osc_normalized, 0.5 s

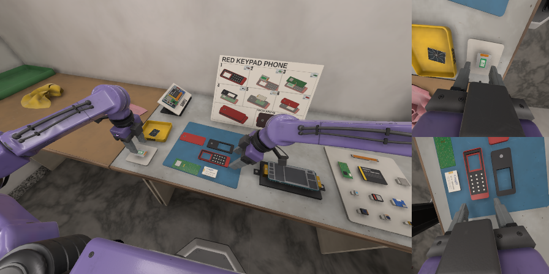R 445 -38 47, 7 45 -89, 99 -15 0, 60. L 427 345 58, 0 0 -100, -100 9 0, 45. Base. Head 11 48. Camera 127 15 503, 65 13 -74, 19 -98 0

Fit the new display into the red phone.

[-0.018, -0.100, 0.007, -0.108, 0.023, -0.001, -0.29, -0.002, -0.002, -0.001, 0.000, 0.000, 0.000, 0.05, 0.000, 0.000, 0.000, 0.000, 0.000]
